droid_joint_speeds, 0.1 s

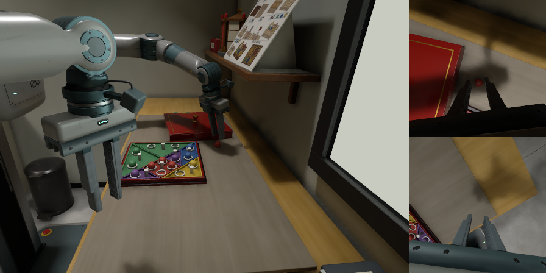R joints 100 76 -95 120 -86 93 -96, 470 -440 969, 0 0 -100, -64 -76 0, 31. L joints 91 12 -104 67 -98 76 -92, 773 75 868, 21 12 -97, 50 -87 0, 36. Torso joints 679. Base. Camera 597 -801 1247, 12 91 -40, 99 -12 4

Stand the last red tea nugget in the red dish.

[0.00, 0.00, 0.00, 0.00, 0.00, 0.00, 0.00, 0.76, -0.10, -0.02, -0.03, -0.08, -0.06, -0.09, -0.02, 0.72, 0.000, 0.000, 0.000, 0.00]
